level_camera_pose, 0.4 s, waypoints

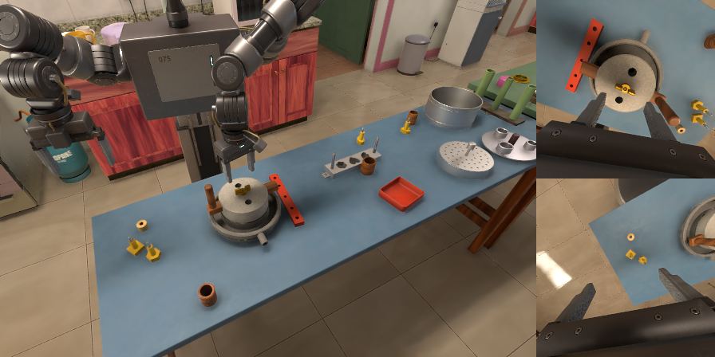R -444 437 533, 0 100 0, 97 0 26, 110. L -94 565 636, 0 100 0, -79 0 -61, 66. Base. Camera 762, -2 68 73, 100 2 0
R389609383500600500597500526110 L476641409500600500421500439066 B500500500

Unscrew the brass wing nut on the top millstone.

L476648409500600500411501455066
